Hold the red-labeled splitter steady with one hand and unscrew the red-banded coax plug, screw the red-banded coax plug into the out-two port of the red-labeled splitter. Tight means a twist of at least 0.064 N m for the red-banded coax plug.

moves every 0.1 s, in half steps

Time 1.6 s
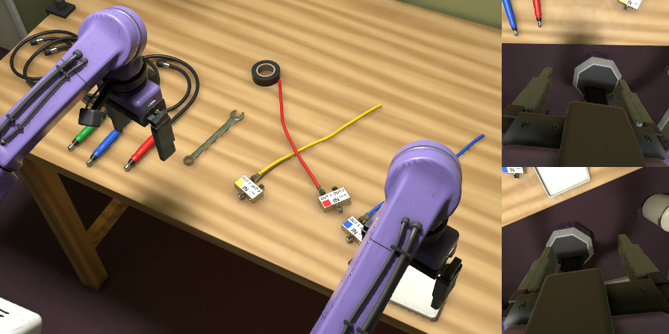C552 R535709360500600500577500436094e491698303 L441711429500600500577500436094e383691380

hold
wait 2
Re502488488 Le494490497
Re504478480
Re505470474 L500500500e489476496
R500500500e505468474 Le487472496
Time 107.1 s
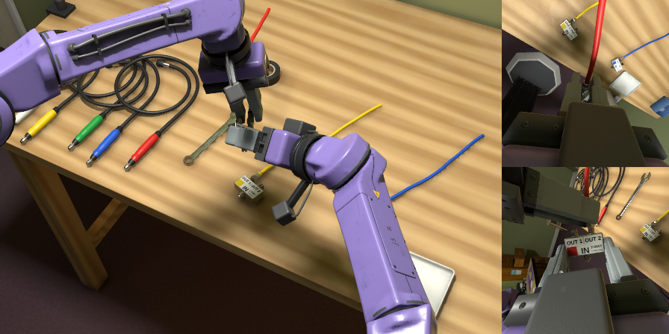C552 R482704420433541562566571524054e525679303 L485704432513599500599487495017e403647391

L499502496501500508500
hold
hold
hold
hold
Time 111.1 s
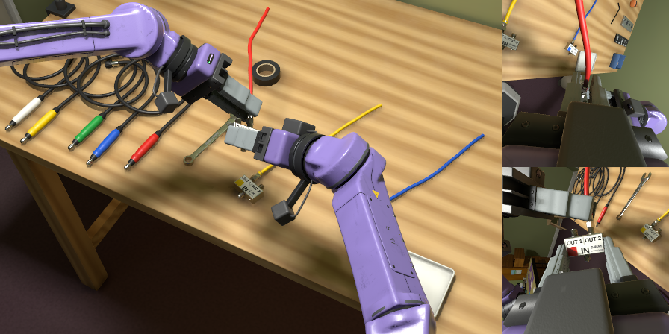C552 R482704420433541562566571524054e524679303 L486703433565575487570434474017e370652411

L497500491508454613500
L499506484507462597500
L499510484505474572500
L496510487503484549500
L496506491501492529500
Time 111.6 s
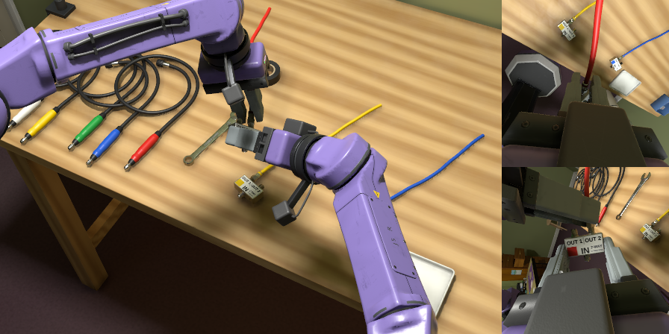C552 R482704420433541562566571524054e524679303 L485703432516599500598484492017e402648392

hold
hold
hold
hold
hold
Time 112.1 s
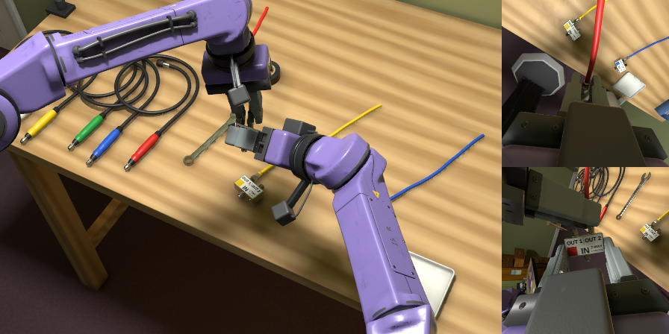C552 R482704420433541562566571524054e525679303 L485704431510599501599490493017e405649392

hold
L500500498500502498491
L500500500501504496500
L498500500501508484500
L496502497499512469500
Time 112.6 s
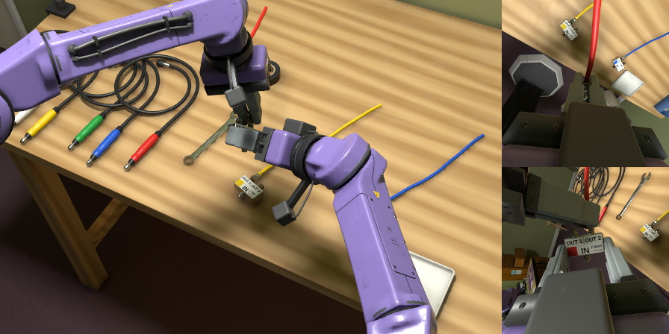C552 R482704420433541562566571525054e525679303 L485704431516599501598484490011e403648392

L496502497498518453500
L496500497499524441496e382472544
L498498498498526433504
L500498498498528431500
L502498498497528428500
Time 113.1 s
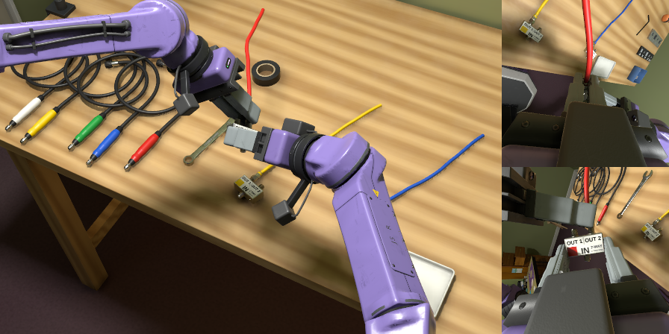C552 R482704420432541561566571525054e524679303 L485704431557582493578443476011e380644401

L504500499497530428500
L504498499497528428500
L502498500498528431500
L500496502498528431500
L500496502499528429500
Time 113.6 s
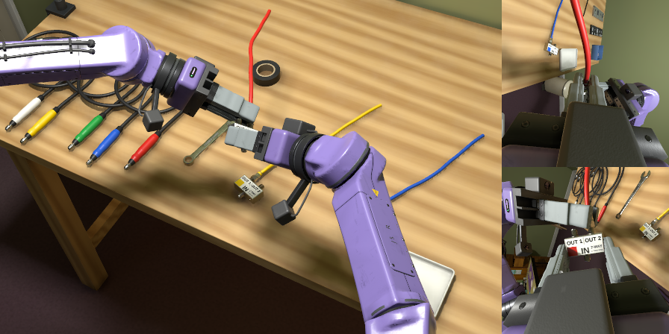C552 R482704420433542561566571524054e524679303 L486703431587542475532412465011e360665419

L499498504499526429500
L499498506499526429500
L501498506499526429500
L501498504497526428500
L502498502497524428500
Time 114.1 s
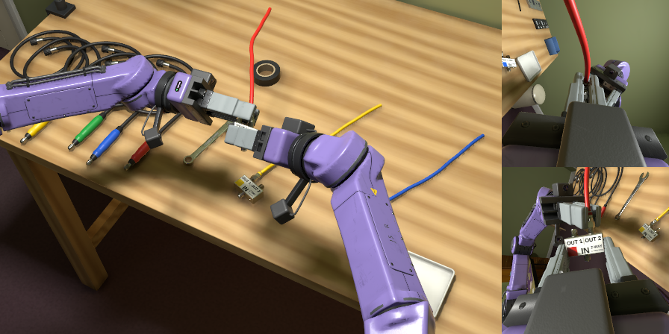C552 R482704421434543562567571523054e524678303 L487702431589493456476409466011e358697426

L502498500496524430500
L500498500499520439500
L498498498499514451500
L498498498499508469500
L498498498500502488510
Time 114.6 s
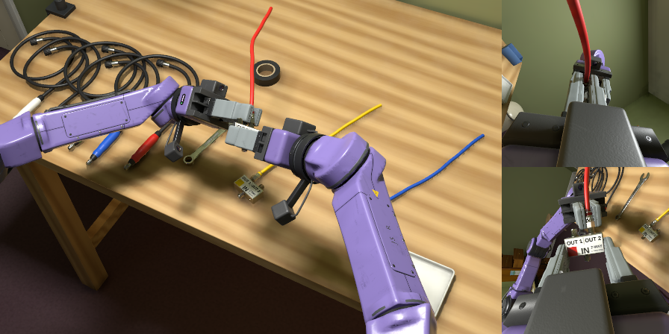C552 R482704420433542562567571524054e524679303 L486701430574462445441424473011e370712424

L498498502501494514506
L499498506501484541500
L498498510502474569500
Re500500502 L496500513504466588500e420382506
L496500513505462596500e440356495
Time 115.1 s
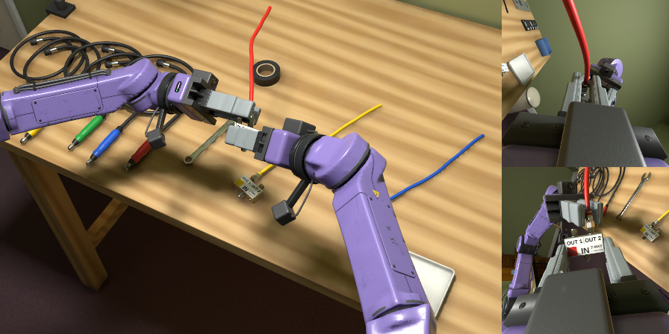C552 R482704420433541562566571524054e525679303 L486701432590497457480408466017e360700426

L498502512505460596500
L498502510505460596500
L498502510505460605500
L496498511506456613500
L496496509509452619500
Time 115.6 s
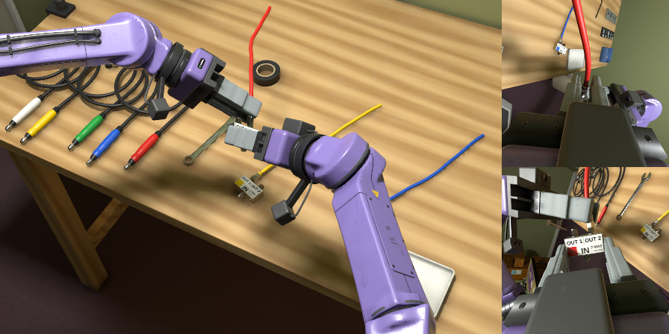C552 R482704420433541562566571524054e524679303 L486703433575563482557424469017e364662417

L496496501510450622500
L497500491508454611500
L499506484507462595500
L499510484506474570500
L496508487504484547500
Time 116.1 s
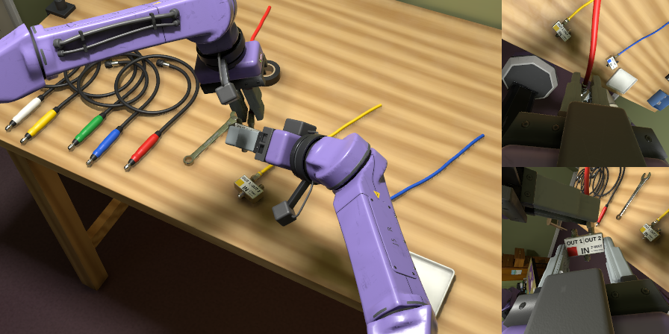C552 R482704420433541562566571524054e524679303 L485703432522598500597479489017e398647395

L496506491
L497504493500498512500
L499502496
hold
hold
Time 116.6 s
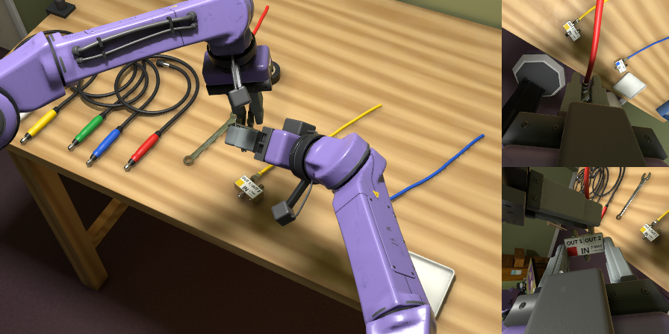C552 R482704420433541562566571524054e524679303 L485704431510599501599490493017e404650393

hold
L498500500500502498491
L498500500501502496500
L496500499501506484500
L496502497499512469500e431470522
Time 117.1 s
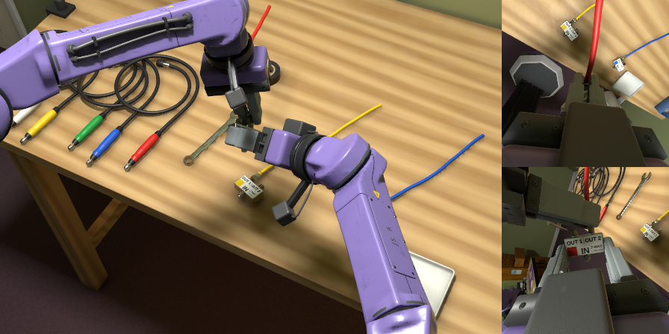C552 R482704420433541561566571525054e524679303 L485704431515599501598485490011e402649393

L496500497498520453496
L496500497497524440504
L498498498496528432500
L500498498496528430500
L502498498498530431500
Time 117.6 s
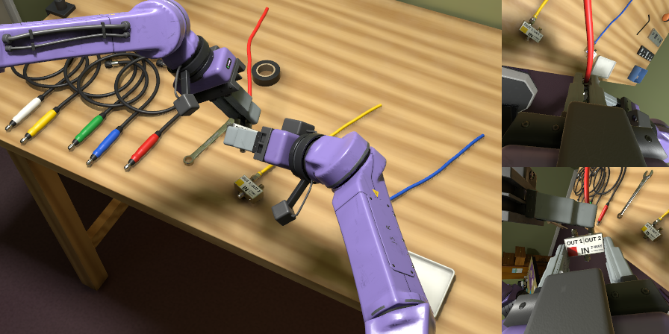C552 R482704420432541560565571525054e524679303 L485704431553585494582447477011e379646403

L502498498498530431500
L502498500497530428500
L502496502497528428500
L502496502497528428500
L499496504498528431500
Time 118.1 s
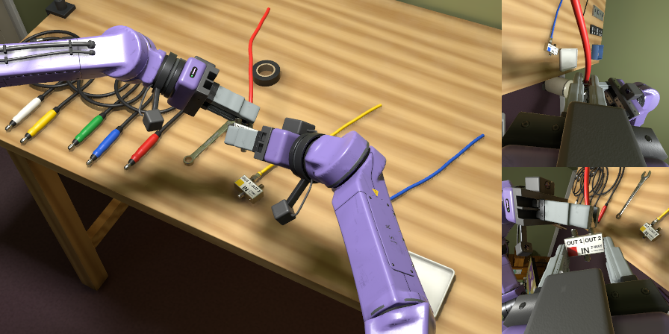C552 R482704420433542561566571524054e524679303 L486703431587542475532412465011e360668420

L499496504498526431500
L499496504499526429500
L499498504497526428500
L501498504497526428500
L502496502497526428500
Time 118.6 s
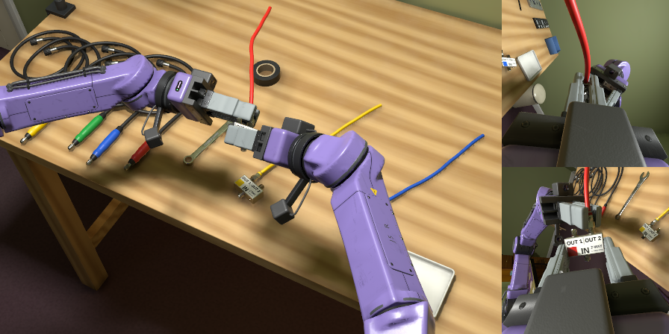C552 R482704421434543562567571523054e524678303 L487702431589494455477409466011e358698426

L502496500497524428500
L498496500497520438500
L498498498498514453500
L498498498499508469500
L498498498500502488510
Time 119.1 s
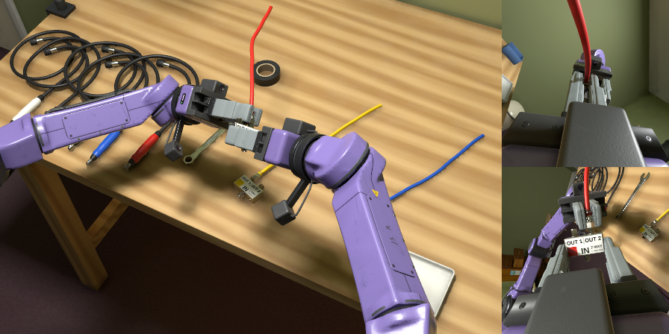C552 R482704420433542562567571524054e524679303 L486701430575463445442423473011e370714424

L498498502501494514506
L497498506503484541500
L496498511504474568500
L495498515505466586500e419386508
L495500515505462596500
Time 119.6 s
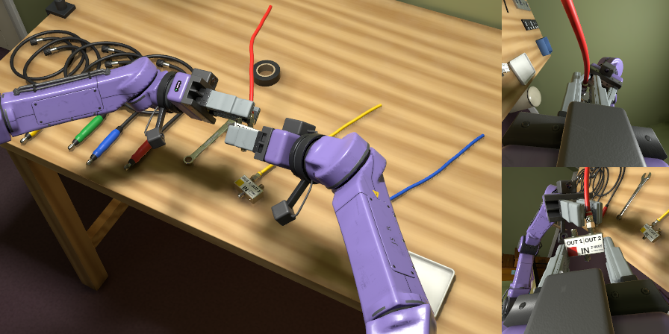C552 R482704420433541562566571524054e524679303 L486701432590497456480408465017e360702426

L498502512505460596500
L500502510505460596500
L501502508506458603500
L496498509506454611500
L494498509509450619500
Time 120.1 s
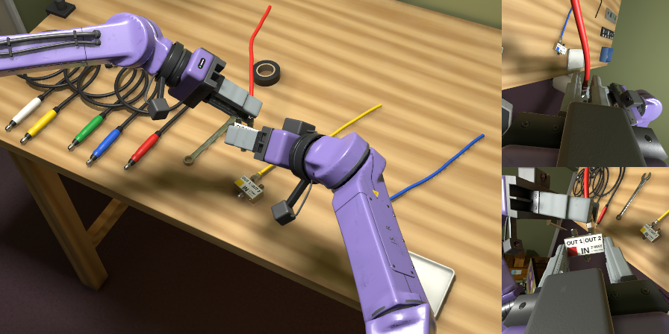C552 R482704420433541562566571524054e524679303 L486702433575563482557424469017e363664418

L495496503510450624500
L497500493510454612500
L499506484507462595500
L497508483506474568500
L496508487504484547500
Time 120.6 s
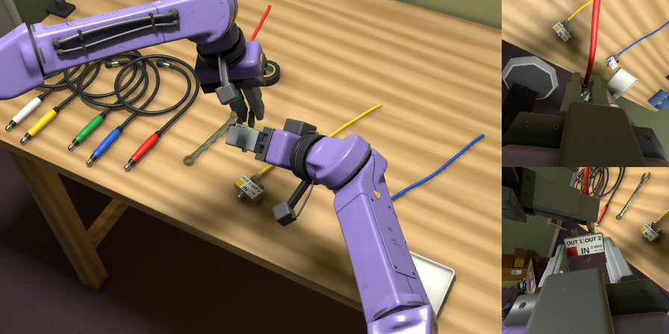C552 R482704420433541562566571524054e524679303 L485703432518598501598482490017e397648397

L496506491
L497504495500498512500
hold
hold
hold
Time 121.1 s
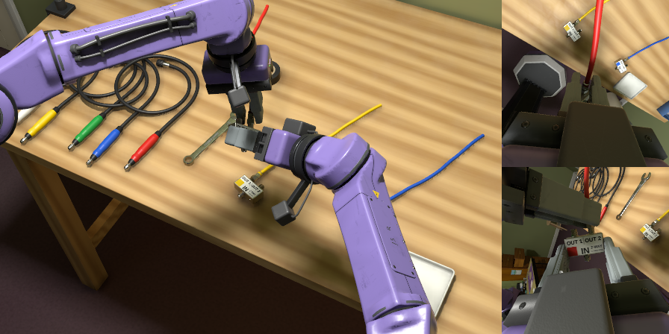C552 R482704420433541562566571524054e525679303 L485704431510600502599490492017e403651395

hold
L500500498
L500500498500500500491
L500500498500500498500
L500500500501504492500
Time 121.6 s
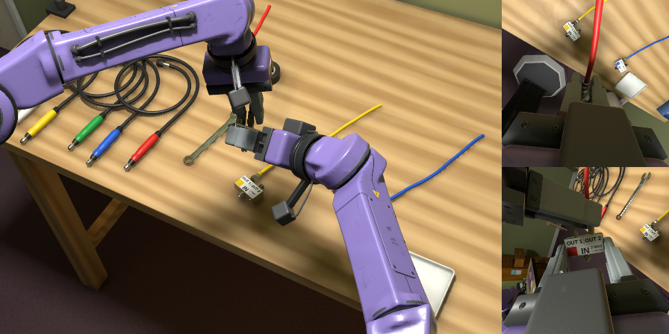C552 R482704420433541562566571524054e525679303 L485704431510599502599490492017e404651395

L498500500500508480500e452482518
L496500497498514465500
L496500497497520449500
L496498497497526436500
L498498498496528430500
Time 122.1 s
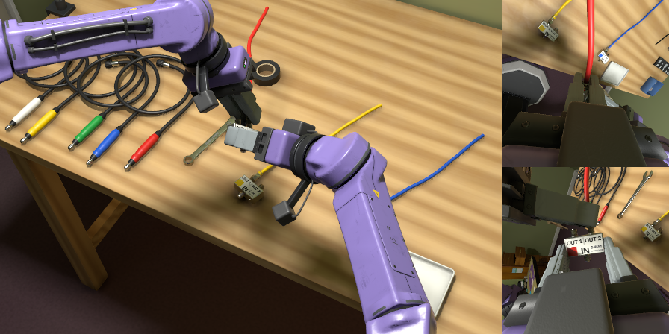C552 R482704420432541561565571525054e524679303 L485704431542591497589459480011e387646401

L500498498496530430496
L502498498496530430504
L502498498496530430500
L502498500496530430500
L502496502496528430500
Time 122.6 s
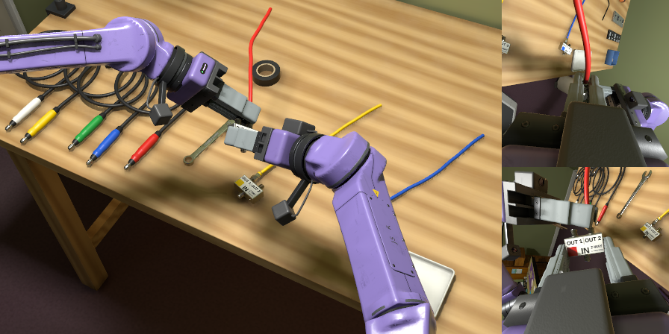C552 R482704420432542561566571524054e524679303 L486703431580558481550420466011e364659416

L502496502496528430500
L499496504496528430500
L499496504497528428500
L499498504497526428500
L501498504497526428500
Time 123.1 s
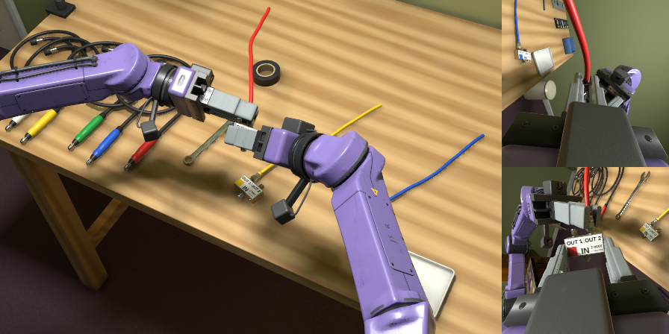C552 R482704421433542561567571523054e524678303 L487702431592511461496407464011e356690425

L502498502497526428500
L502496500497526428500e558614494
L500496500496524432500
L500498500496518442500
L498498498498512457500
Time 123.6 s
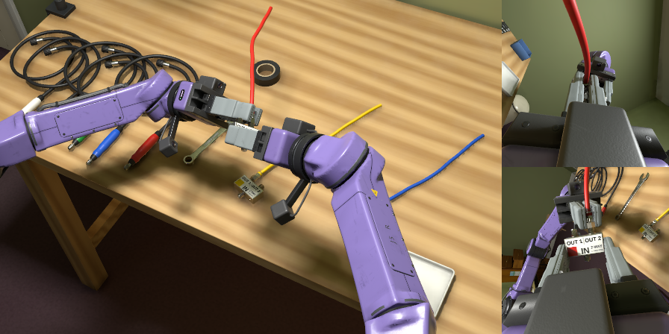C552 R482704421434542562567571523054e524678303 L487701430578468446447420471011e367713424

L498498498499508473500
L498498500499500496510
L500498502500492522506
L499498506503480549500
L496498509504472576500
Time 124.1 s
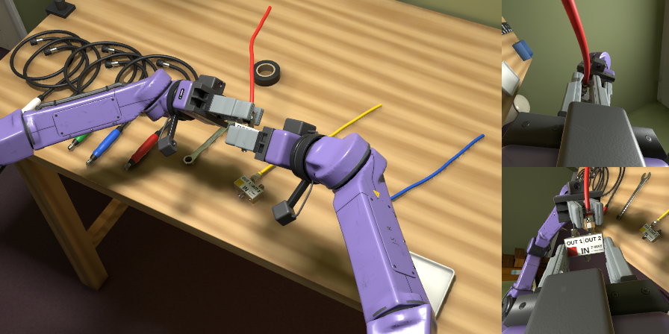C552 R482704420433541562566571524054e525679303 L487701431580472447452418470017e366712424

Re500500500 L494500513505464594500e421368508
L496502513506460601500
L498504512506458599500
L500502510506458599500
L499500508507456605500
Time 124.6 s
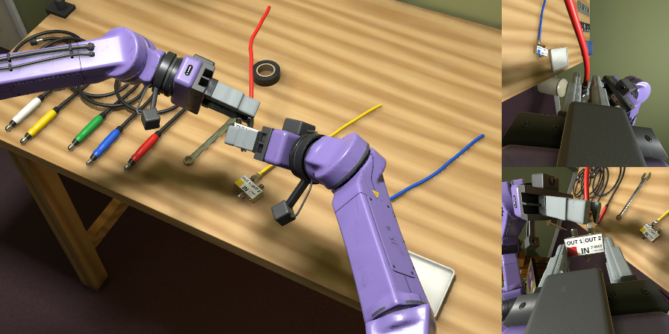C552 R482704420433541562566571524054e524679303 L487702432587542473532412464017e358680424

L497498508510454614500
L495498505510450622500
L496498499511450620500e681392387
L496502489509456605500
L497508483507466585500
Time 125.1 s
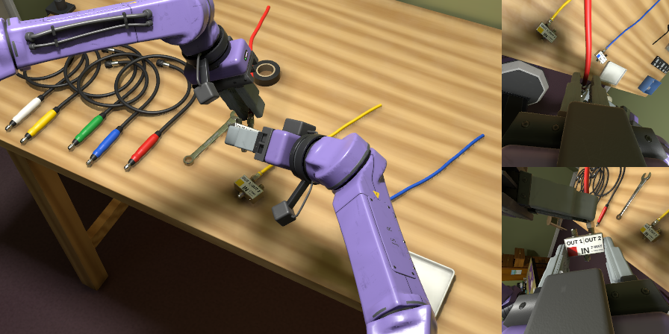C552 R482704420433541562566571524054e524679303 L486702433532595499594469484017e387649404

L497510485505478560500
L496508489503488537500
L497504493501494518500
hold
hold
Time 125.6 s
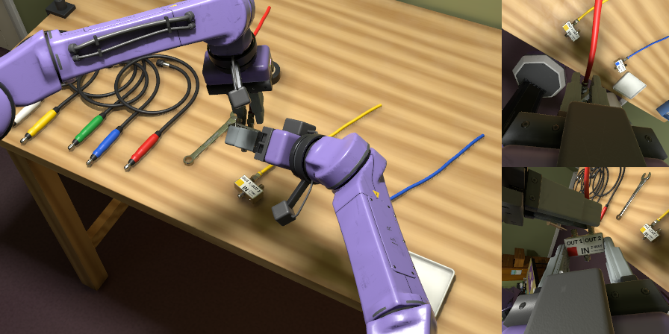C552 R482704420433541562566571524054e525679303 L485703431510599502599490492017e402652397

hold
hold
L498500498500502500491
L496500499501502496500
L494500499499506484500
L494502497498512469500
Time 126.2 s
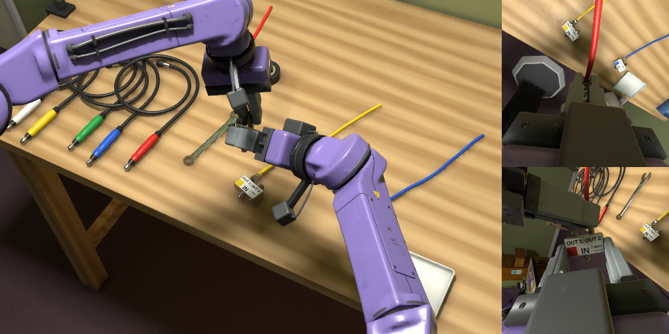C552 R482704420433541561566571525054e525679303 L485704431513599502599487490011e400651397

L494502497496520453496
L496500497497524440504
L498500498498528435500
L500500498498530431500e376538567
L502500498496530430500
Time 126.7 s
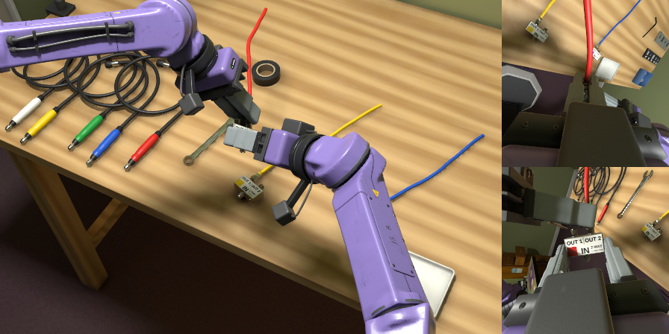C552 R482704420432541560565571525054e524679303 L485704431548588496585452477011e377649407

L502500498496530430500
L500498500496530430500
L500498500496528430500
L500496502496528430500
L500498502496528430500
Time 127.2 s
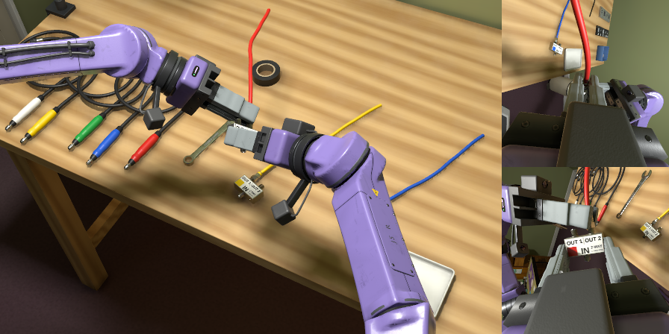C552 R482704420433542561566571524054e524679303 L486703430585547477538415464011e358672421

L499498504497528428500
L501498504497528428500
L501498504497526428500
L502498502497526428500
L502496500497526428500
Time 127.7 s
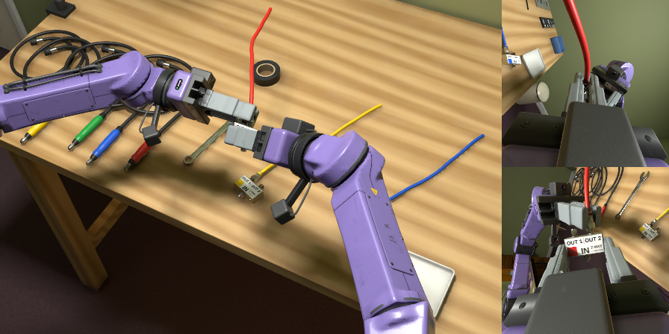C552 R482704421434543561567571523054e524678303 L486702430590499457482408465011e358701426

L500496500496524430500
L498496500497520438500
L498498498496514453500
L498498498499508469500
L498498498500504488510
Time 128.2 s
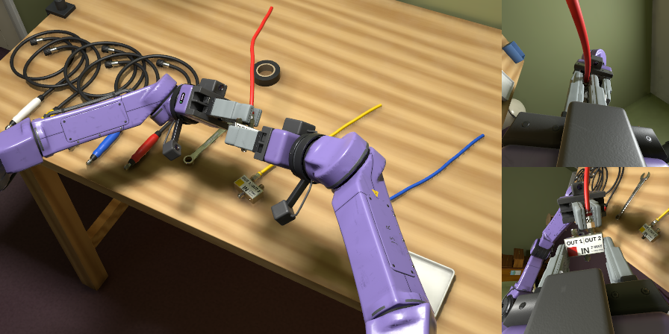C552 R482704420433542562566571524054e524679303 L486701430575464445442423473011e370717423

L498498502501494514506
L499498504501484541500
L498498510504472570500e418418516
L496498513506466591500e422380514
L495500515506460599500
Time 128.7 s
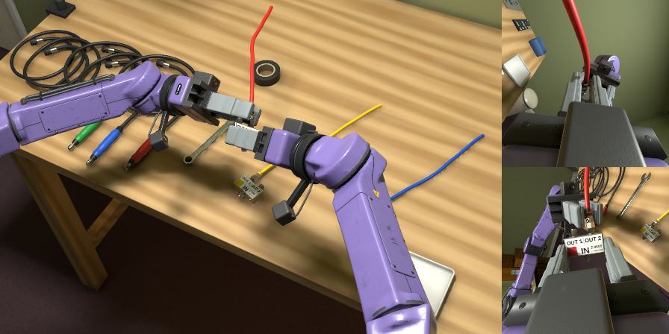C552 R482704420433541562566571524054e525679303 L486701431588491454473410466017e360705425

L497500514506458599500
L498502512507458597500
L499500508508458603500
L496500509508454611500e590304431
L497498508509450619500
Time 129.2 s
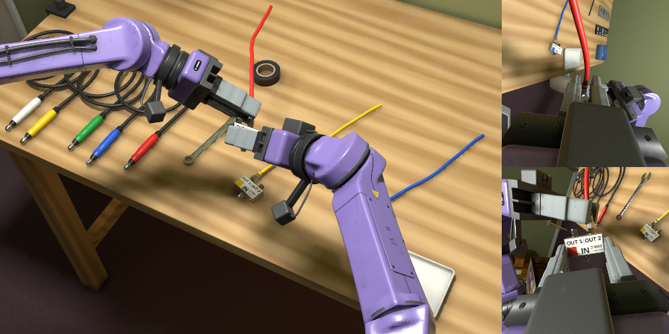C552 R482704420433541562566571524054e524679303 L486702432578559480550421466017e363667419

L496498501510448622500
L497502491511454610500
L497506485508462591500
L497508483506474566500
L496508487502484543500
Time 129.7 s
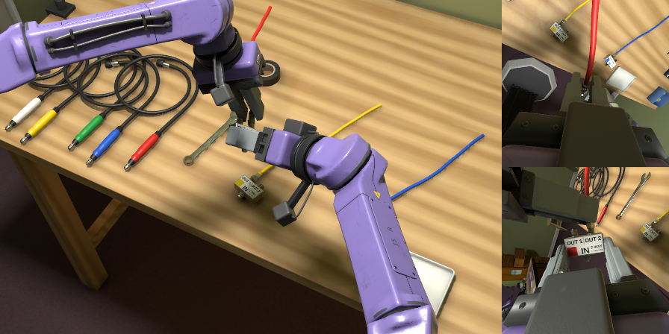C552 R482704420433541562566571524054e524679303 L485703432520598501597480488017e396650400

L497504491502492525500
hold
hold
hold
hold
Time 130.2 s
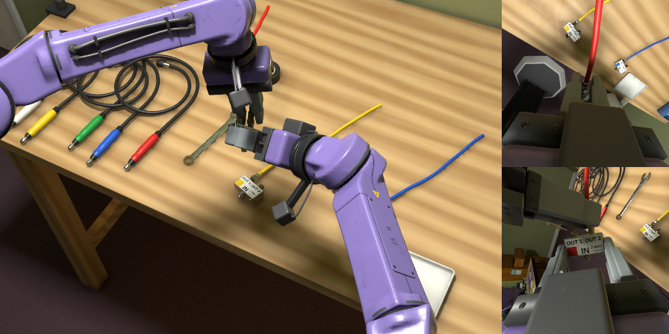C552 R482704420433541562566571524054e525679303 L485703431509600503599491492017e402652397

hold
hold
L498500500500502498491
L496502499499502496500
L494502499499506484500
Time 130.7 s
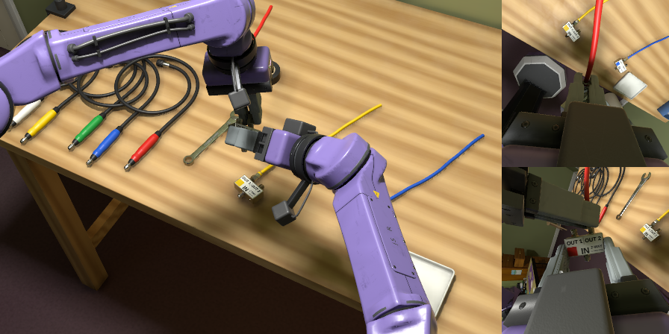C552 R482704420433541562566571524054e524679303 L485704431511599503599490491011e401652398

L494502497497512471500e430482530
L494500497498520453500
L496500497497526440496
L498498498498528433504
L498500500496530430500
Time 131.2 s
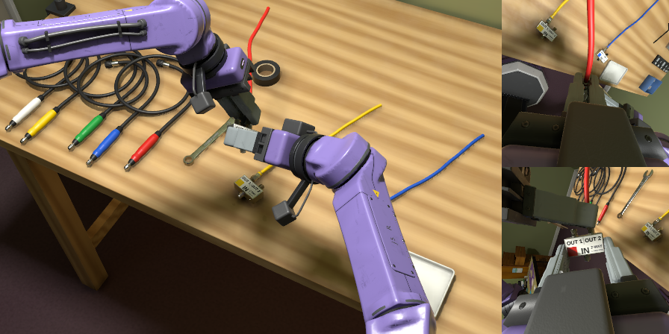C552 R482704420432541560565571525054e524679303 L485704431539592498590462481011e381650407

L500500500496530430500
L502500500496530430500
L502500500496530430500
L500498500496530430500
L500498502496528430500
